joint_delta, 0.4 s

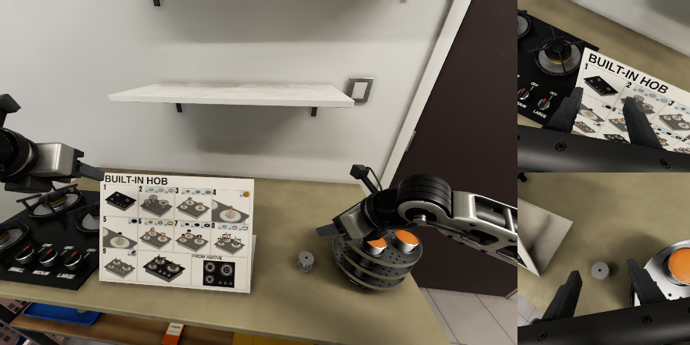R joints 32 70 -36 131 -121 66 27, 430 -235 185, 54 26 -80, 44 -90 0, 60. L joints 94 72 -79 120 -115 73 50, 507 303 326, 71 1 -71, 0 -100 -1, 53. Torso joints 464. Base. Camera 129 -13 540, 84 -12 -53, -14 -99 0

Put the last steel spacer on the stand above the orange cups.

R514337380425322586613500 B500500500
